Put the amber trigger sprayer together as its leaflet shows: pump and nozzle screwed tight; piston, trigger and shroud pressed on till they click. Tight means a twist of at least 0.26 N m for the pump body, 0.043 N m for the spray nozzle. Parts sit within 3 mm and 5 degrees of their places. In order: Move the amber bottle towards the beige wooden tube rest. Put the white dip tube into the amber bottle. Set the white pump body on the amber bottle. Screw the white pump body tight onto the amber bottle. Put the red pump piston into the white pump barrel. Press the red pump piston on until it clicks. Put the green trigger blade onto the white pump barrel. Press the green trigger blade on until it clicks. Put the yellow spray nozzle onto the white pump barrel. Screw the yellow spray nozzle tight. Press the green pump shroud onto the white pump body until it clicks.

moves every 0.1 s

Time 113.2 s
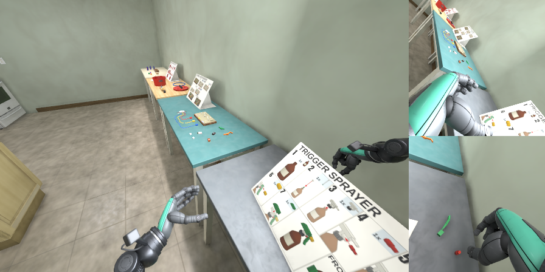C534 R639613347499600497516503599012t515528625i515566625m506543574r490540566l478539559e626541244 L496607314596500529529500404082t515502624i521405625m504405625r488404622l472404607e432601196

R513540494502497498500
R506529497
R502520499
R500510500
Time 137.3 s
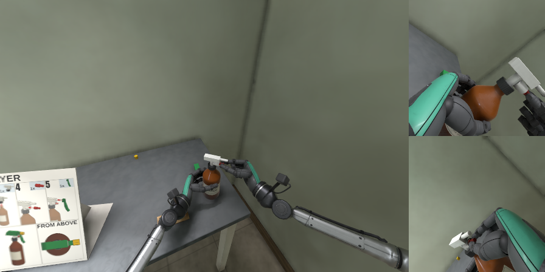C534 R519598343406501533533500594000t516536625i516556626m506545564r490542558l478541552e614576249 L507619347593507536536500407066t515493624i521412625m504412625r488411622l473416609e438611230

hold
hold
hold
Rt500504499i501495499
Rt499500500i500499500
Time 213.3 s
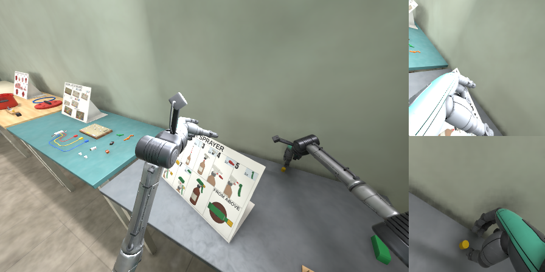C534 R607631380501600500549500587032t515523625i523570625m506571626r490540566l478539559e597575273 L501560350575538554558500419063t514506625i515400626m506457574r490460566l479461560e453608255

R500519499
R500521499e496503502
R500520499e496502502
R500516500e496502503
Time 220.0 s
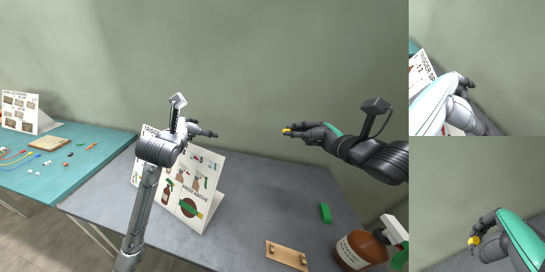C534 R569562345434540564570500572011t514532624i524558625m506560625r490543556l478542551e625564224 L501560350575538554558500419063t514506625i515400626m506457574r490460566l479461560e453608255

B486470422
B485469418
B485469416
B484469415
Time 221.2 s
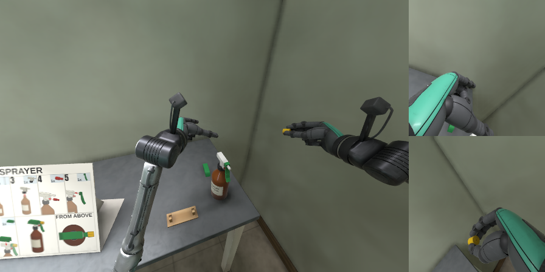C534 R569562345434540564569500572011t515533624i524558625m506561626r490543556l478542551e624564225 L500560350575538554558500419063t514506625i515400626m506457574r490460566l479461560e452608256

B497491478
Ri499496499m500494498 B499496489
hold
hold
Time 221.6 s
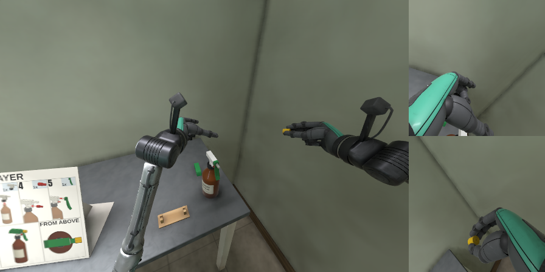C534 R569562345434540564569500572011t515533624i524558625m507560626r490543556l478542551e624564225 L500560350575538554558500419063t514506625i515400626m506457574r490460566l479461560e452608256

hold
hold
hold
hold
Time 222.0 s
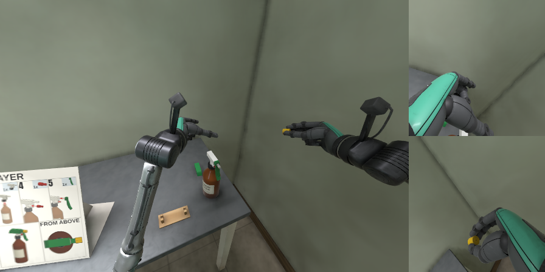C534 R569562345434540564570500572011t515533625i524558625m507560626r490543556l478542551e624564225 L500560350575538554558500419063t514506625i515400626m506457574r490460566l479461560e453608256

hold
hold
Lt501500500
Lt501501500i502499500m500499508r500501503
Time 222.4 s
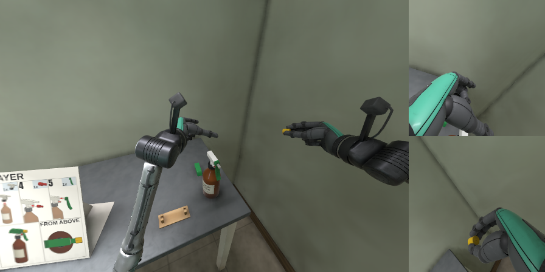C534 R569562345434540564569500572011t515533625i524558625m507560626r490543556l478542551e625564224 L501560350575538554558500419063t515506625i515400626m506457574r490460566l479461560e453608255

Lt500503499i504497499m499494527r499501520l501502510
Lt500505499i505495499m498462546r497480547l500495533
Lt500505498i504495498m498440539r496443550l496466546
Lt500503499m499447519r498440531l491438530
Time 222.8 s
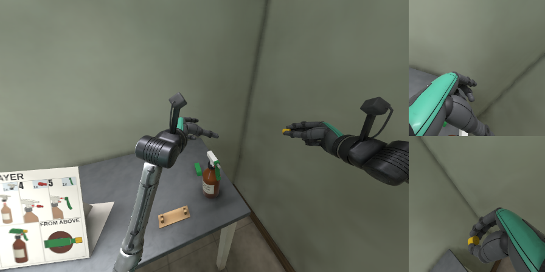C534 R569562345434540564570500572011t515533625i524558625m507560626r490543556l478542551e624564224 L501560350575538554558500419087t515511623i520397625m504421623r488438616l478453597e453608256

Lm500476502r500457506l493444506
Lm500492499r501482498l498472495
Lr500492499l500490496
hold
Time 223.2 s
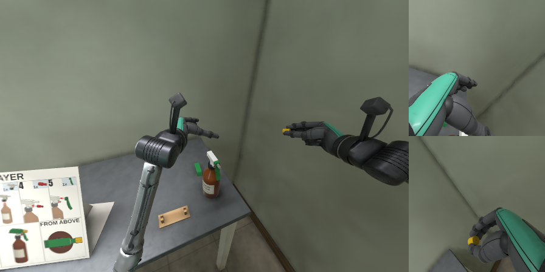C534 R569562345434540564570500572011t515533625i524558625m507560626r490543556l478542551e624564224 L501560350575538554558500419096t515512623i521399626m504394625r487393622l472397603e453608256

Lr500499500l500498499
Ll500499499
hold
Rt502508497m500495497
Ll500501501
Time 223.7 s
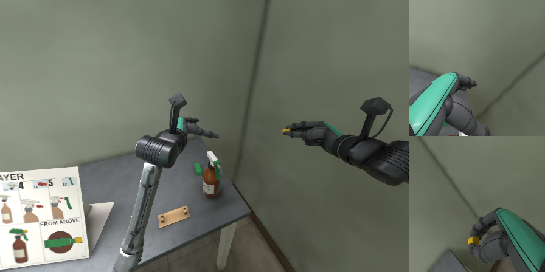C534 R569562345434540564570500572011t516532624i524558625m507560625r490543556l478542551e624564224 L501560350575538554558500419096t515512623i521399626m504394625r487393622l472396602e453608256

hold
Ll500500501
Ll500499499
Rt499509498
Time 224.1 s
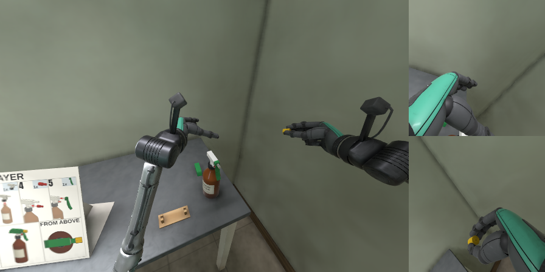C534 R569562345434540564570500572011t517532624i524558625m507559625r490543556l478542551e624564224 L501560350575538554558500419096t515512623i521399626m504394625r487393622l472398603e453608255

Ll500498499
hold
hold
hold
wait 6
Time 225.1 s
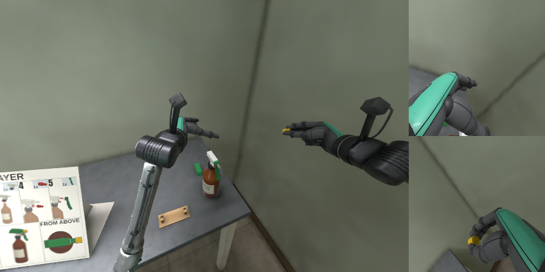C534 R569562345434540564570500572011t516532624i524558625m507560625r490543556l478542551e624564224 L501560350575538554558500419096t515512623i521399626m504394625r487393622l472396602e453608255

L504500508503503501500t500495501i500501500m500504500r500503500l500502501e489499507
L510500517507507502500t500492502i500499500m500502500r500506500l500504502e482497512
L517501530512513503500t500486503i500502501m500503501
L522502539515517503500t500498500i501497499m500501500l500501501
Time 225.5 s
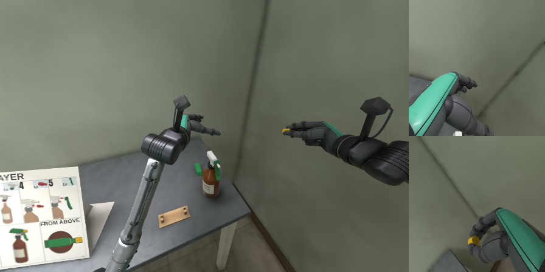C534 R569562345434540564570500572011t516532624i524558625m507560625r490543556l478542551e624564225 L505560357579536550550509414090t515504625i521400626m504397625r487399622l472399604e447607260

L525509544516521504500t500495501i500499500m500503500
L524515544515523504500t500506499i500499499m500502500l500498499
L517521538512522503500l500501500
L509524529508519502500
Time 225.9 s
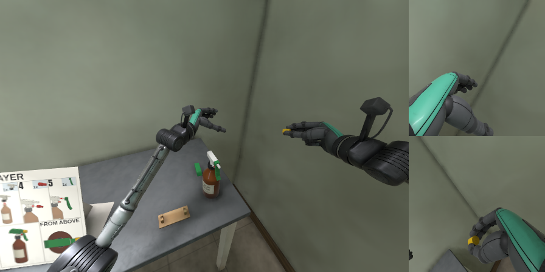C534 R569562345434540564570500572011t516532624i524558625m507560625r490543556l478542551e624564224 L515566373590533530520530407091t515505625i521400626m504399625r487399622l472399604e434599274

L506526523505517502500
L499527518502514501500
L490530512498511501500
L486532506495510501500e491491505
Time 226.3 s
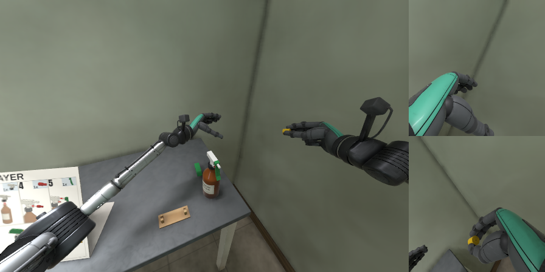C534 R569562345434540564570500572011t516532624i524558625m507560625r490543556l478542551e624564224 L516577379593534512500533406092t515507625i521400625m504399625r487399622l472400604e421585284

L487533503494510500500e508507497
L483540497492513498500e514514493
L473548492489516497500
L466553486486518496500
